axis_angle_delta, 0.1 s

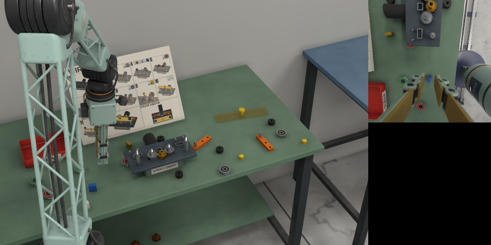R 452 -175 150, 1 12 -99, -100 9 0, 28. Base. Camera -893 1 1298, 75 -26 -61, -36 -93 -4

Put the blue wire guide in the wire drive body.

position: -0.3 3.5 -3.5; rotation: 0.58 -0.08 -0.81 4.9
base: 0.0 0.0 0.0
